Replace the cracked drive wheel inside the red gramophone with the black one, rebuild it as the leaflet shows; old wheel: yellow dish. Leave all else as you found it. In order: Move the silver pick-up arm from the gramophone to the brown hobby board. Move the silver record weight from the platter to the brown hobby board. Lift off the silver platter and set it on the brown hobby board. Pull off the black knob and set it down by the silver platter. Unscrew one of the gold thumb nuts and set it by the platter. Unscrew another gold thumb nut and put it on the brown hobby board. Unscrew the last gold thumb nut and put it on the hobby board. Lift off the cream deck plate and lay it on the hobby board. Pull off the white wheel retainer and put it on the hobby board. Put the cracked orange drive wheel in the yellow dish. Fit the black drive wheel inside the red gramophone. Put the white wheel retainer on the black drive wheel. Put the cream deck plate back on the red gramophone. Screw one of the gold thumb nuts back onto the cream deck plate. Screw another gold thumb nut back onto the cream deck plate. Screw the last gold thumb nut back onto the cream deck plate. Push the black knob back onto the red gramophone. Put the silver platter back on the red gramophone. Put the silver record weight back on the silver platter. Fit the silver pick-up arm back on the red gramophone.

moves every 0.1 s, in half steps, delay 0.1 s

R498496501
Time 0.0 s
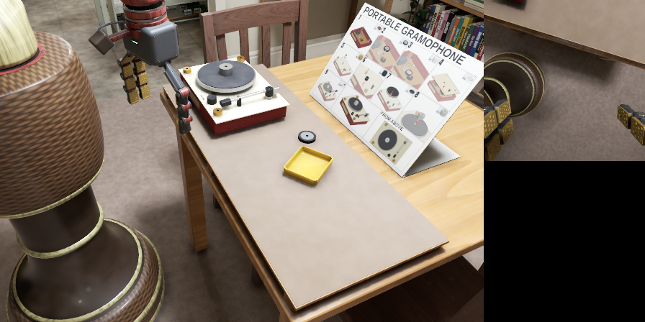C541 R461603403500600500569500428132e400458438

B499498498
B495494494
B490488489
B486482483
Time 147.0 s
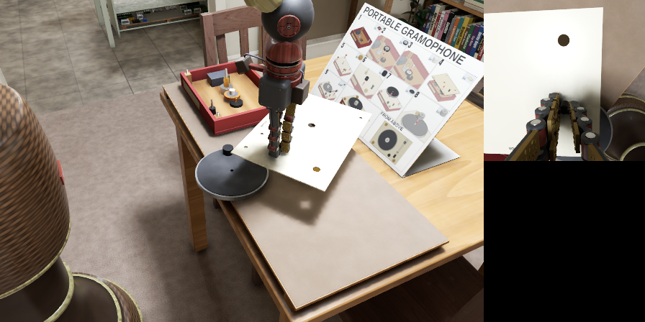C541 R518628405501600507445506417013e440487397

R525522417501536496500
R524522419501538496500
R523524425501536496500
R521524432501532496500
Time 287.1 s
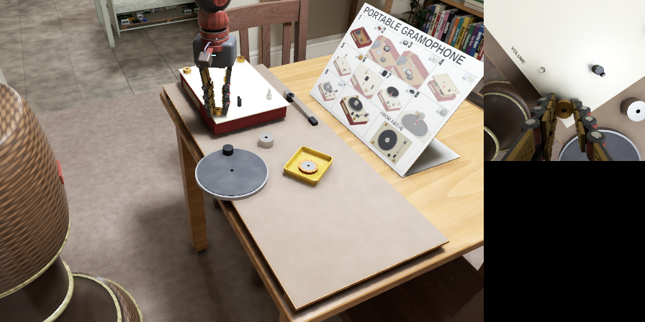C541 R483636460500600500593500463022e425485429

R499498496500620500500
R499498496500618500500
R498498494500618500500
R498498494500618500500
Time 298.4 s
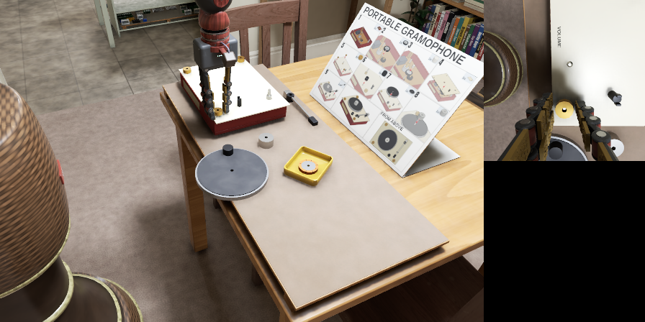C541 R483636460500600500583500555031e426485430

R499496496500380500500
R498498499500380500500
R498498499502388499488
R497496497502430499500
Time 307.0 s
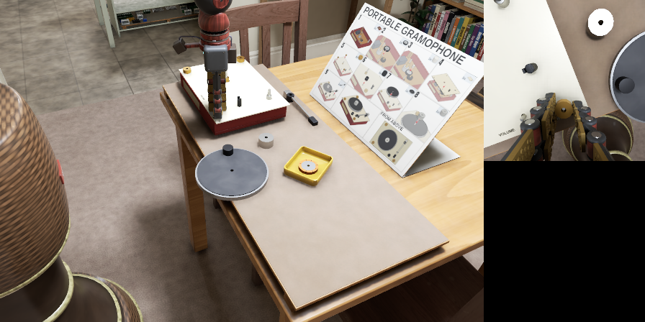C541 R483637460500600500503500400023e426485430

R501496496500554500500
R501496496499554498500
R501496496498552499500
R501496496498552501500
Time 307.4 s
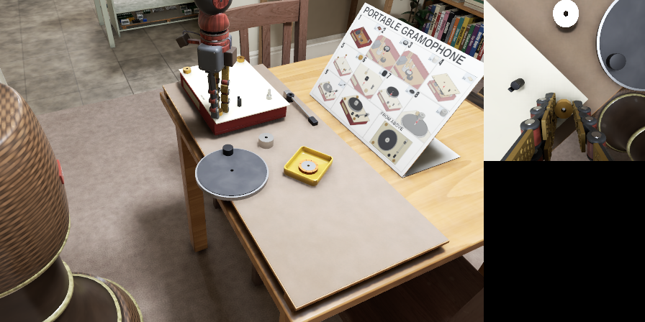C541 R483637460500600500464500407023e426485429

R499496496500554500500
R499496496499554498500
R499496496499550498500
R498496499500484500500
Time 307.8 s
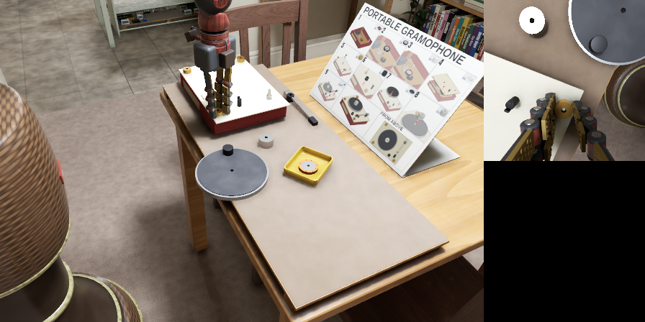C541 R483637460500600500431500427023e426485430

hold
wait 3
R499496496500500500514
hold
hold
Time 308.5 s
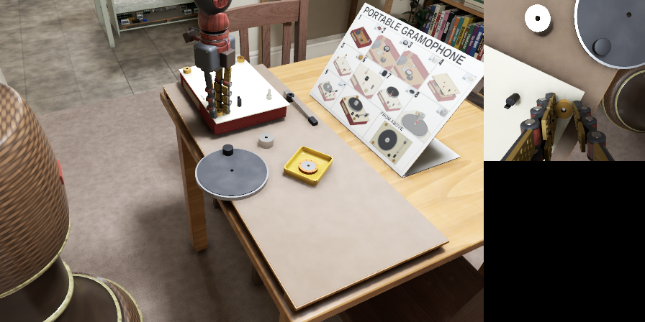C541 R483637460500600500440500420023e426485430

hold
hold
hold
hold
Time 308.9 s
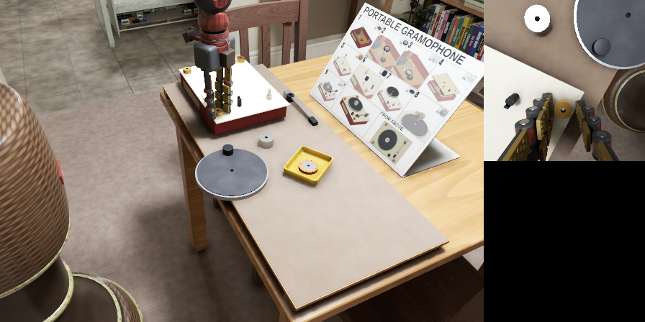C541 R483637460500600500440500420035e426485430

hold
hold
hold
R499478498
R499460496500502500500
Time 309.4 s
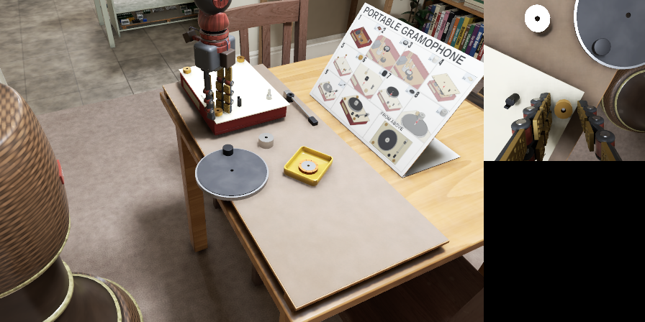C541 R483636460500600500440500420037e426485430

R502454491502508499500
R504466478501518502500
R512488451501534502500
R520512428500550500500
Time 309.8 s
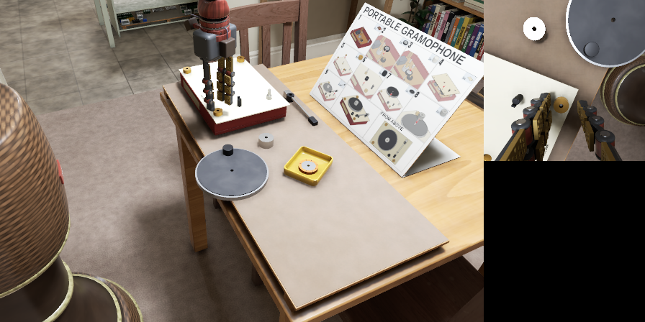C541 R484629455500600501429500429037e423480425

R524528413500560500500
R523530411500560500500
R518524429498548501500
R510514452498534501500
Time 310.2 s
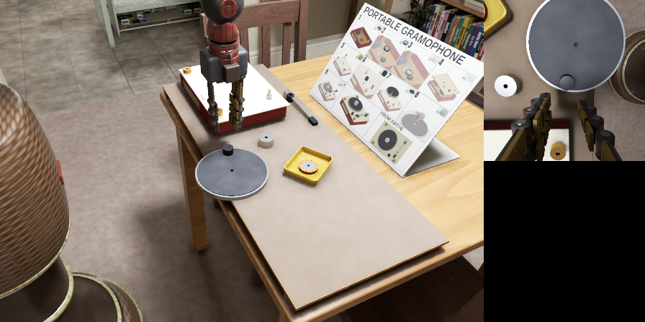C541 R489635438499600501407500463037e429483418

R504504476499518498500
hold
hold
hold
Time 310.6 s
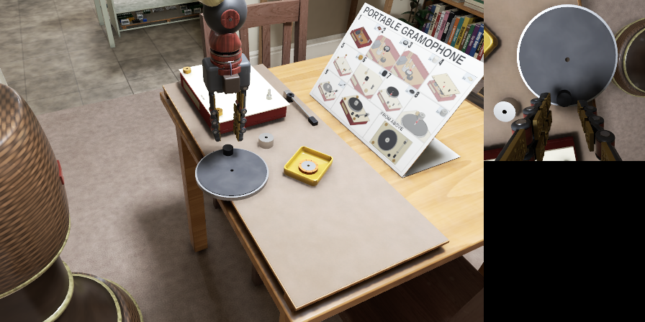C541 R490636435500600501404500471037e430483416

R500498500
hold
R500498500
hold
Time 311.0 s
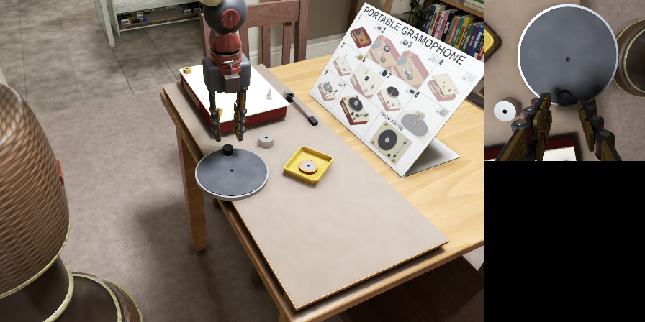C541 R490636436500600501404500471037e430484416

hold
hold
R498514499
R496528499498500501500
R496536499
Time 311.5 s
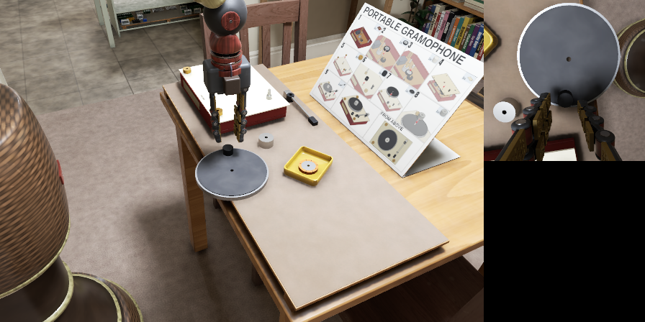C541 R490640436500600500404500471037e431486417

R498530501500500500500
R498526499
R498524499
R498514499
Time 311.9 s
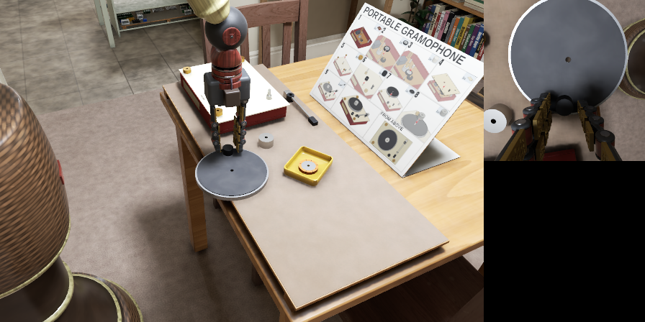C541 R490646436499600500404499471037e435490418

hold
hold
R498496499500500500479
hold
hold
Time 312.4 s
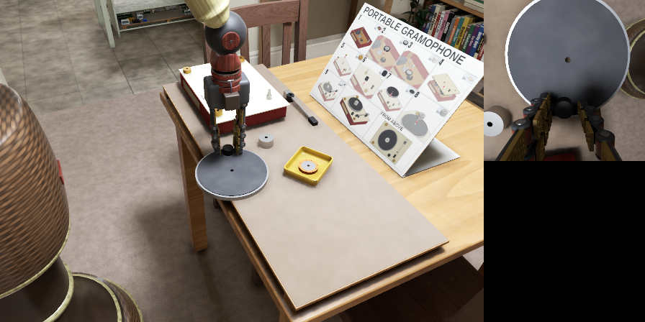C541 R489647436500600500404500471037e435491418

hold
hold
hold
hold
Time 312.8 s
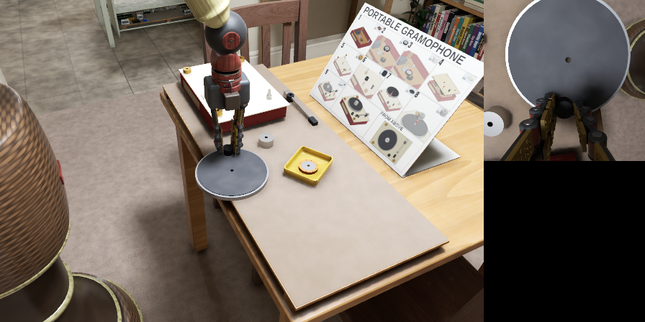C541 R490647436499600500404500471024e435491418

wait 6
R498496499
hold
hold
hold
R499480498500498500500
R499462502500494500500
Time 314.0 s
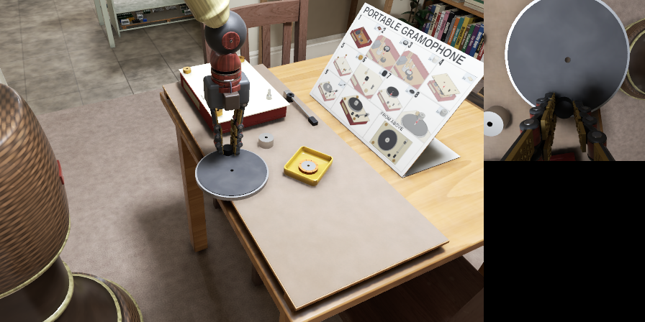C541 R489647436499600500404500471024e435491418

R493444521500482500500
R487436543500470500500
R483438567500462500500
R479448582500460500500
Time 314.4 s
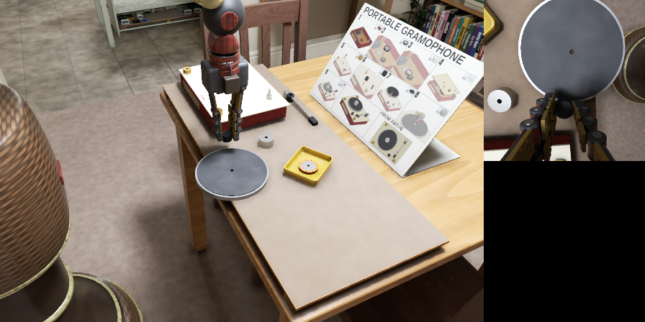C541 R488637440500600500409500459024e429484419

R477458591501458502500
R476466594502458501500
R477476589502462501500
R478482581502466499500
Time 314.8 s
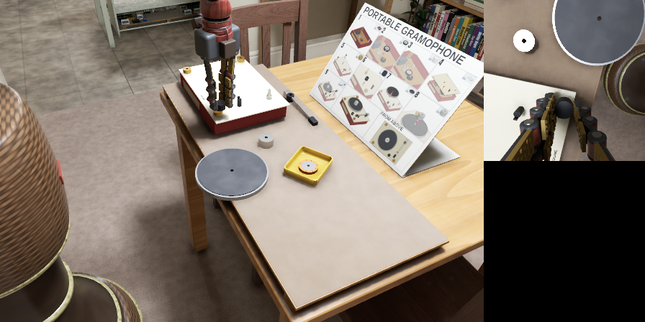C541 R484628459500600499426500433024e423480427

R485492558502474499500
R489500536502482501500
R494502514
hold
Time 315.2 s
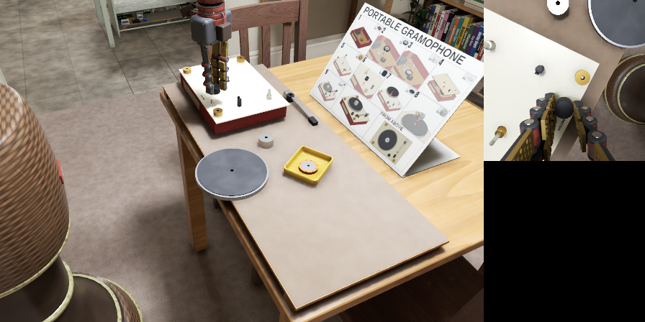C541 R480627472500600500440500420024e421481434

hold
hold
hold
R493510504
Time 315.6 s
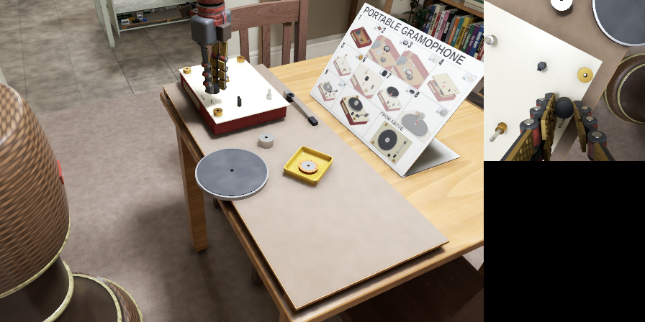C541 R480627473500600500441500419024e421481434

R486520508
R485524506
R492520502
R495510497
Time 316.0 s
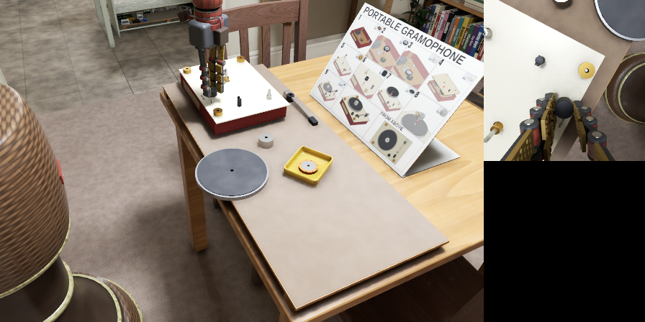C541 R478631475500600500441500419024e421483436

hold
R499496498
hold
hold
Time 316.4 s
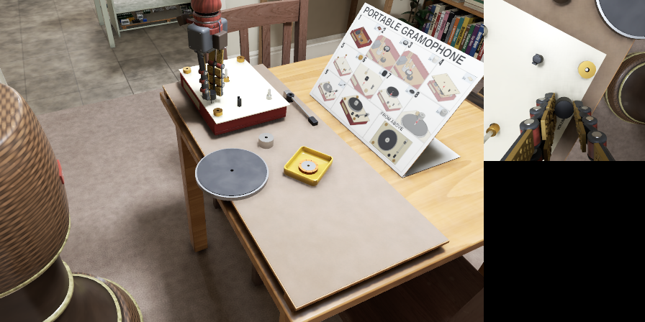C541 R478633474500600500441500419024e422484436

R499496498
hold
R499498496
R499502496
R499504498
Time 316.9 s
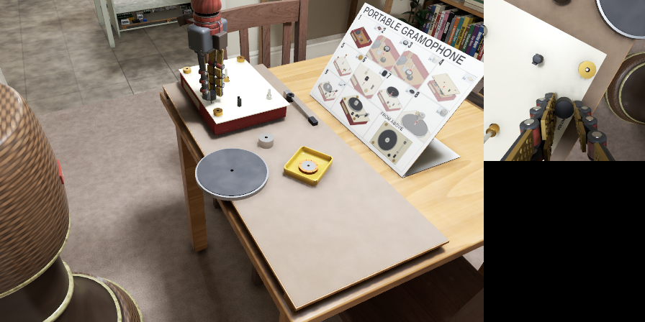C541 R478633474500600500441500419024e422484436

R499506498
R499506498
R499508498
R499506498
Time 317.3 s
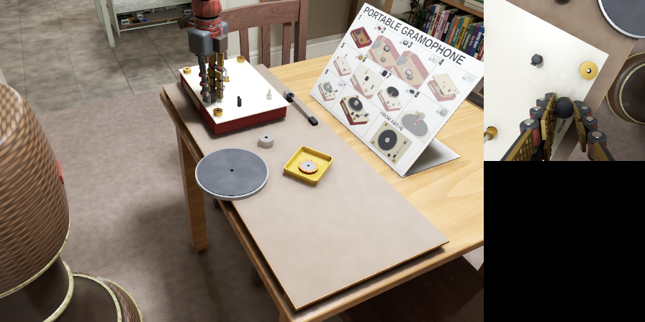C541 R478635475500600500441500419024e422485437

R497504497
hold
hold
R499500496
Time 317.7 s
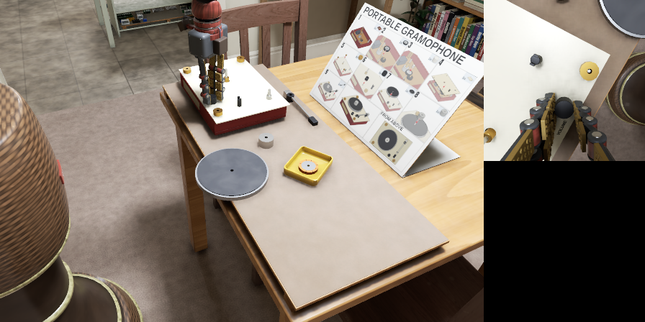C541 R478636475500600500441500419024e423486437

R499504498
R499506498
R499510498
R497512497
R497514497
